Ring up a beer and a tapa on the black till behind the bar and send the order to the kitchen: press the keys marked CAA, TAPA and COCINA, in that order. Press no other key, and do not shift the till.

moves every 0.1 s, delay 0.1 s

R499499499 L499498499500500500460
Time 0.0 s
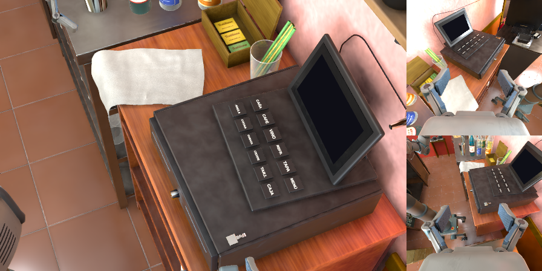C556 R506721338483547587598498520096e471749250 L441719480579543457447514416096e355760489

L504502498500500500460
L512508496500500501460
L522514495500499502460
L532519494500498503460
L538523493500498503460
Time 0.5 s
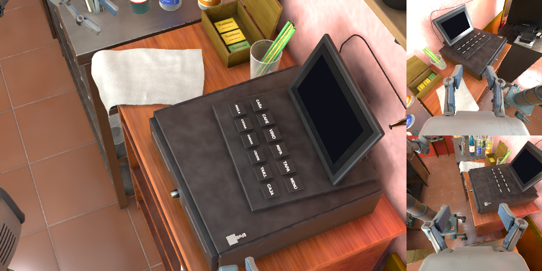C556 R506721338483547587598498520096e471749250 L453726478578546458448511416027e356758490

L541525493500498503469
L543525492499498504500
L544525492499498504500
L544525493500498503500
L544524495500497503500e534496506
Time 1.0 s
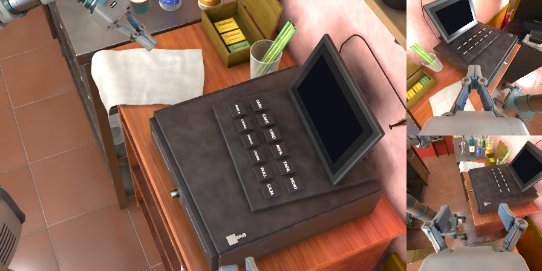C556 R506721338484547587598498520096e471749250 L478741474575552459449507414000e363746496

L545523495500497503500e546515499
L546522493500498503500
L547521492500498503500
L547520491500497503500
L546518491500497503500
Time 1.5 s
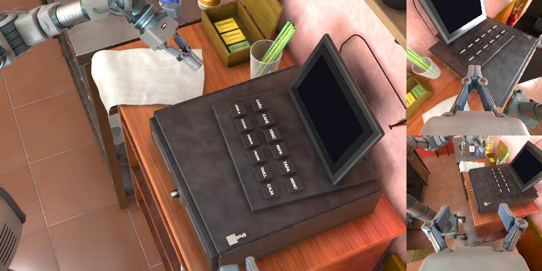C556 R506721338483547587598498520096e471749250 L502753471573557461451503413000e389755492

L543517492500498503500
L536514494500498503500
L527510496501498502500
L515505497
L505500499500499500500
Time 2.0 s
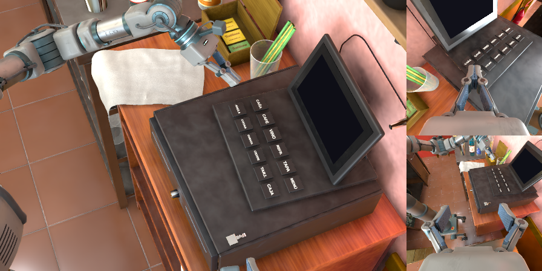C556 R506722337483547587598498520096e471749249 L519761468571560463453500412000e406758486

hold
hold
hold
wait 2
L498497500
L497497500
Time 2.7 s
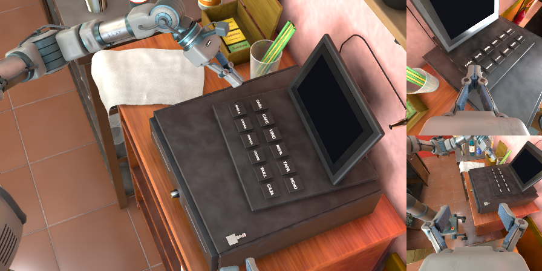C556 R506721337483547587598498520096e471749249 L520761468571560463454500411000e406758486

hold
hold
L501500500
L510504499
L520510497
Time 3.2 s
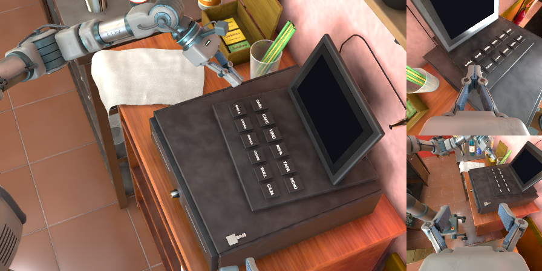C556 R506721338483547587598498520096e471749249 L521761468571560463454500411000e408758485

L526517496
L528523496
L520524497
L509524498
L502520500
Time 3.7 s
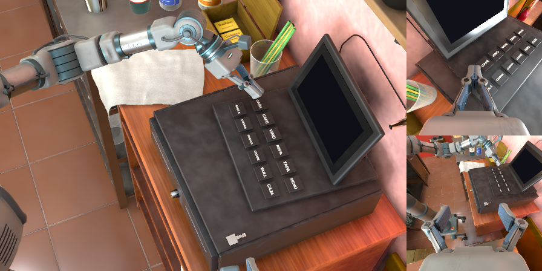C556 R506722337483547587598498520096e471749249 L533773466570560462453499412000e417761478

L499514501
L498507501
L498504500
hold
hold
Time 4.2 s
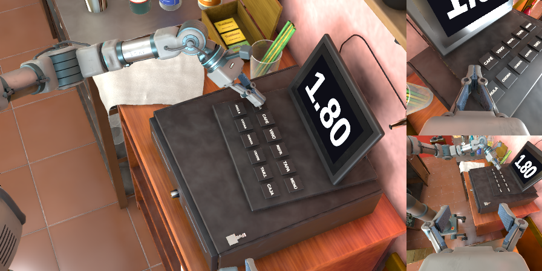C556 R506721337483547587598498520096e471749249 L534777466571559463454500411000e417762478

L499494499
L500485495500501501500
L504482481500503500500
L509483466500503500500
L511488456500503500500
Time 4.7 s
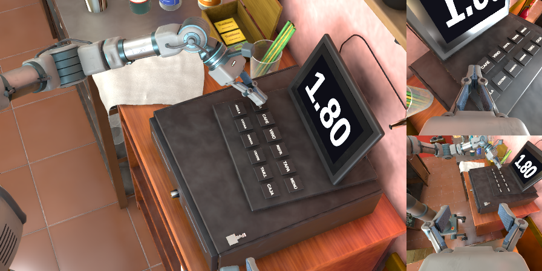C556 R506721338483547587598498520096e471749249 L535772460570560461451500413000e421760476

L513491452500504500500
L513496451500504500500
L513499453500504500500e522503477
L512502456500504499500
L510505460500503499500
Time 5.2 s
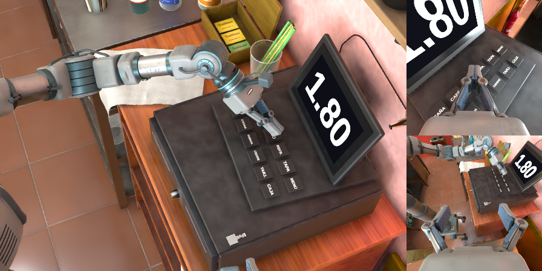C556 R506721337483547587598498520096e471749249 L544770432567560456445500417000e431761466

L507509470500502500500
L504512481500502500500
L501515491
L499515498
L498508501
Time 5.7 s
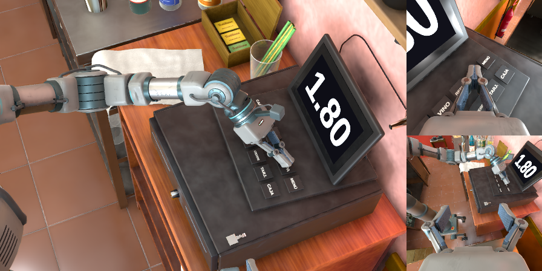C556 R506721337483547587598498520096e471749249 L547777422566560454442500418000e434763461

hold
hold
L497494502500499501500
L494484506500498501500
L484481518500498501500
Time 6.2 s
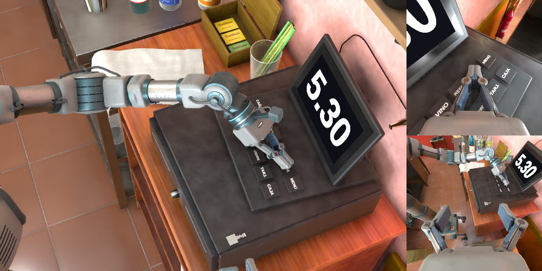C556 R506722337483547587598498520096e471749249 L546776422566560455443500418000e433763462

L474481530500498501500
L467488538500497501500
L465494542500497500500
L467501541500497500500e469505521
L470504536500497501500
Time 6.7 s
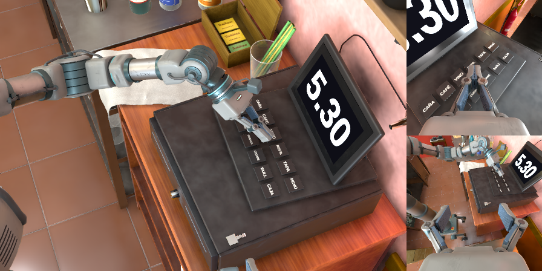C556 R506721337483547587598498520096e471749249 L532770440568561459448501414000e418763476

L477510527500498501500
L484514518
L492516509500499500500
L497515503
L498509500
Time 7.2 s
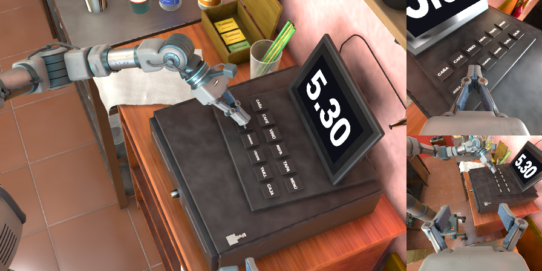C556 R506721337483547587598498520096e471749249 L524777451569561461451500413000e409766480

L499506500
hold
hold
L499496500
L498486501500500502540
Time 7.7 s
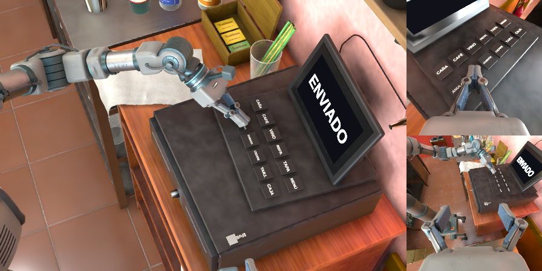C556 R506721337483547587598498520096e471749249 L524777451570560461451501413000e409766480

L496472502500500501540
L492464503500500500540
L487461505500500499540
L483462509500501500540
L480466511500501500540
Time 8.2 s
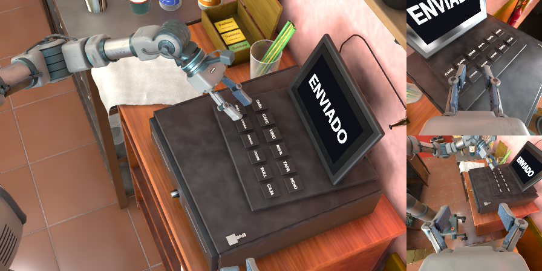C556 R506721337483547587598498520096e471749249 L519759454569561461451500413065e409758484

L479472511500500500532
L480477510
L484483509
L491491505
L496497501
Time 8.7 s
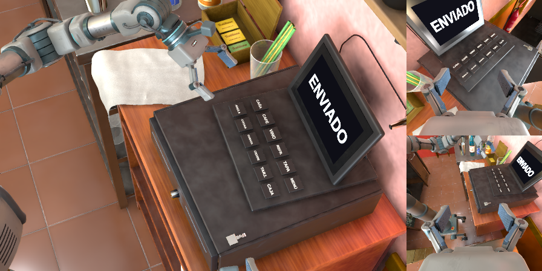C556 R506721337483547587598498520096e471749249 L511749459569561462451501413096e403754489

hold
hold
hold
hold
hold
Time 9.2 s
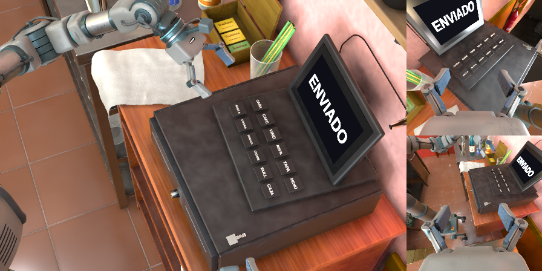C556 R506721338483547587598498520096e471749249 L510749458569561461451500413096e403754489

hold
hold
hold
hold
hold
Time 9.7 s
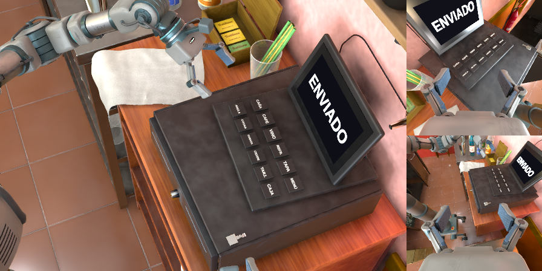C556 R506721338483547587598498520096e471749249 L510749458569561461451500413096e403754489

hold
hold
hold
hold
hold
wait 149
done
